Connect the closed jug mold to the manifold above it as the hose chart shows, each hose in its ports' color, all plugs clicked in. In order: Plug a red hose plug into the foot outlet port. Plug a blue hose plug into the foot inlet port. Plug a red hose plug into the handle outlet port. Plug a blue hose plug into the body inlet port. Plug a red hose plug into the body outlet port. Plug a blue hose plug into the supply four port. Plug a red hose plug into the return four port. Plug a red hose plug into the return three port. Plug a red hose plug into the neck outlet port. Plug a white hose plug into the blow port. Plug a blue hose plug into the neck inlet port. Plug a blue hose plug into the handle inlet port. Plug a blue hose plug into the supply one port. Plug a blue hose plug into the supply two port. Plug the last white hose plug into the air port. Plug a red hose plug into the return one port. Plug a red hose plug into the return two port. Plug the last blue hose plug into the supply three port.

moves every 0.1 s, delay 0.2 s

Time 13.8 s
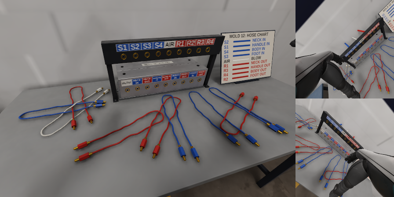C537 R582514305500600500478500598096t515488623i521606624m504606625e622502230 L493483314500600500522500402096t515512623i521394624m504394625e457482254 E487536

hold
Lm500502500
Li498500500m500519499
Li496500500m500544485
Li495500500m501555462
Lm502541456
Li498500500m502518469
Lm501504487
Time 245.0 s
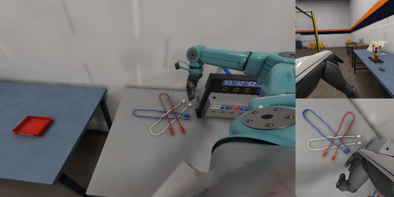C542 R554606360500560420514579560014t517526606i517568608m506543575e594545327 L352597218471570565596525515072t515512623i516394624m506456574e432585133 E458542

R494507497495485512500
R494507497496485512500
R494507497496486512500
R494507498496486512500
R494508498497486513500
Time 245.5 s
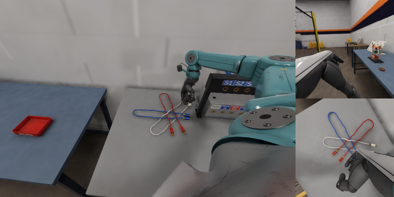C542 R551610358510554416481584551014t517526606i517568608m506543575e591548328 L352597218471570565596525515072t515512623i516394624m506456574e432585133 E458542

R494508498497486513500
R494508499498487513500
R494508499498487513500
R495509499499487514500
R494509500500487514500
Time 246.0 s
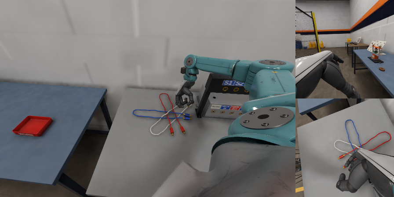C542 R548614358519553417449577538014t517526606i517568608m506543575e589552330 L352597218471570565596525515072t515512623i516394624m506456574e432585133 E458542

R494509500501487514500
R494509500501487515500
R495510500501488515500
R494510501502488515500
R494510501503488515500
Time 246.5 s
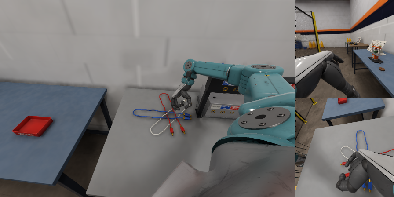C542 R545619358522560423423559524014t517526606i517568608m506543575e586556331 L352597218471570565596525515072t515512623i516394624m506456574e432585133 E458542

R494510501503489515500e495505502
R494512501504489515500
R493512502505490515500
R494512502505490515500
R493512503506490515500
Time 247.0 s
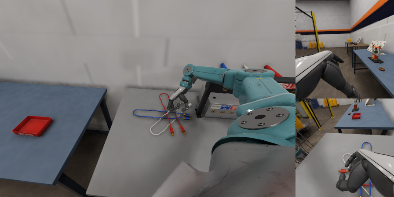C542 R542626359519571432406534509014t517526606i517568608m506543575e583560332 L352597218471570565596525515072t515512623i516394624m506456574e432585133 E458542

R493512503507490515500
R493512503507490515500
R494513504508491515500
R493514503508492514500
R495518501507493512500
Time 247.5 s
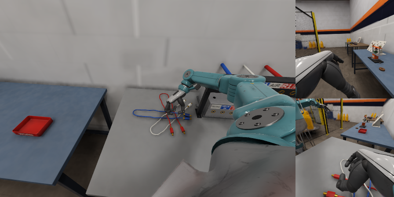C542 R537633361507584446400503493014t517526606i517568608m506543575e580565332 L352597218471570565596525515072t515512623i516394624m506456574e432585133 E458542

R496522499506495509500
R497525497504497505500
R498524496502499503500
R500519496
R500512498
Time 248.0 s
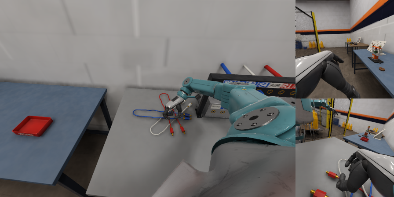C542 R535645360499588453401492486014t517526606i517568608m506543575e576572331 L352597218471570565596525515072t515512623i516394624m506456574e432585133 E458542

R500506499
hold
hold
hold
R500503497502501500500
R500507493504503500500
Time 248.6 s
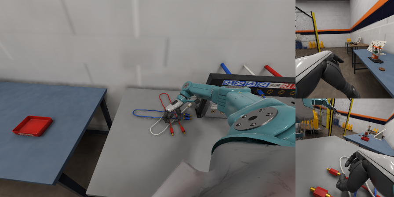C542 R535648360500588453401492486014t517526606i517568608m506543575e575574331 L352597218471570565596525515072t515512623i516394624m506456574e432585133 E458542

R501512488506505501500
R501515485508506501500
R501516487506504501500e516493493
R500515491503502501500
R499511495
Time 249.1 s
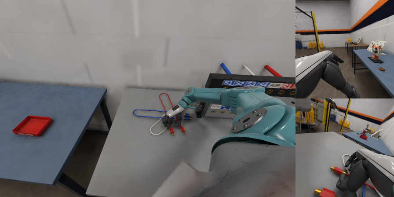C542 R535654355496593462401493493014t517526606i517568608m506543575e585571326 L352596218471570565596525515072t515512623i516394624m506456574e432585133 E458542

R500507497
R501503499
hold
hold
hold
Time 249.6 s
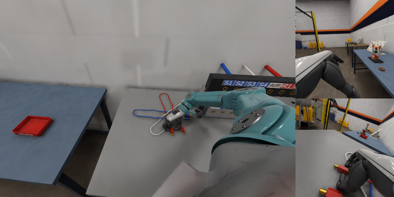C542 R535658353495593463401492493014t517526606i517568608m506543574e585573326 L352596218471570565596525515072t515512623i516394624m506456574e432585133 E458542

Rt500504500i500496500
Rt500505500i500495500
Ri500495500
Ri501495500
Ri501495500
Ri500500499
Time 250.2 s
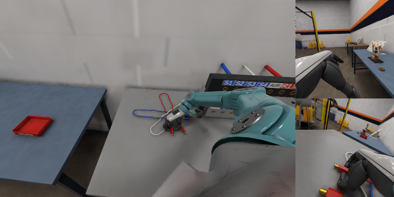C542 R535658353495593463401492493007t517531606i518563608m506543574e585573326 L352596218471570565596525515072t515512623i516394624m506456574e432585133 E458542

Rt501504497i501494497m500500499
Rt502514492i503486491m500500497
Rt503522487i504479486
Rt503522487i503479486m500500497
Rt503522487i502479487m500500497
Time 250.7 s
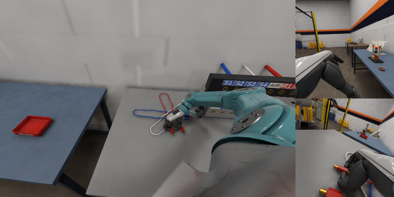C542 R535658353495593463401492493005t518532606i521560607m506543572e585573326 L352596218471570565596525515072t515512623i516394624m506456574e432585133 E458542

Rt502519489i502483490m500500497
Rt501515492i502487494m500500497
Rt501511494i502490495m500500497
Rm500500497
Rm500500497
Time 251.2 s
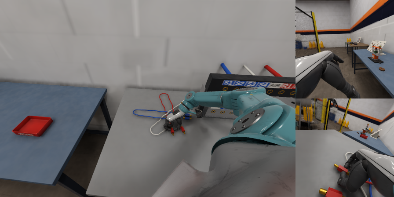C542 R535657353495593463401492493003t518533607i518559608m506543567e585572326 L352596218471570565596525515072t515512623i516394624m506456574e432585133 E458542

hold
Rm500501498
hold
hold
Rm500501499
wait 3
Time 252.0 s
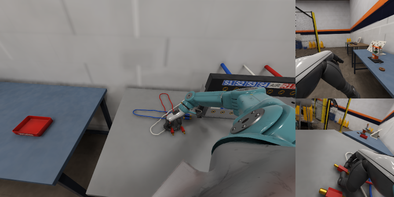C542 R535657353495593463401492493004t518533607i518559608m506545563e585572326 L352596218471570565596525515072t515512623i516394624m506456574e432585133 E458542

hold
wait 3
R500498500
R499494500
R498487501
R497480502499501500500
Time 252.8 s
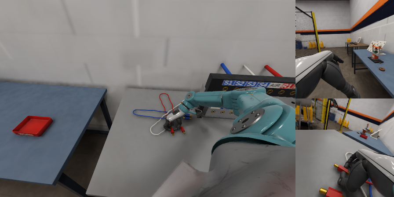C542 R535656353495593463401492493004t518533607i518559608m506545563e585572326 L352596218471570565596525515072t515512623i516394624m506456574e432585133 E458542

R494471503498502501500
R491463504497502501500
R488456505497503501500
R487453506496503501500
R485452507496503502500t500512493i502488494
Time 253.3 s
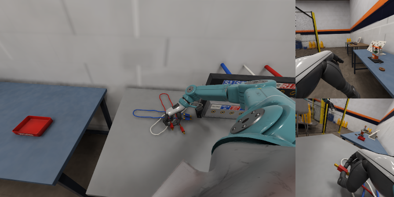C542 R531640355493592460400491497004t518533607i518559608m506545563e590562326 L352596218471570565596525515072t515512623i516394624m506456574e432585133 E458542

R485451508496504502500t501515491i503486492
R485451508496504502500t501517490i503484490
R484451507495503502500t502519488i504482488
R484451507495503502500t502521486i505480486
R484451508496504502500t502524484i504478484
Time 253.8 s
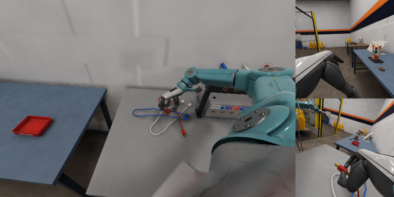C542 R523614359488588454401488504004t518533606i519559608m506545563e591554328 L352596218471570565596525515072t515512623i516394624m506456574e432585133 E458542

R485452507496504502500i505478484
R485452506495504502500t502523484
R484452505495504502500
R483452503495504502500e493495506
R483453498494505502500
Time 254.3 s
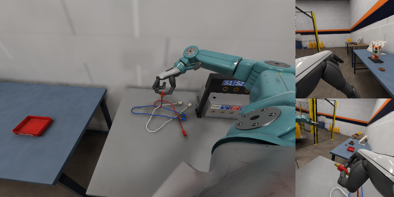C542 R515587362482584448402486512004t518533607i518559608m506545563e589551330 L352596218471570565596525515072t515512623i516394624m506456574e432585133 E458542

R482453495493506503500
R482454491492507503500
R482455489491507503500
R482455488491508503500
R481455487491508504500
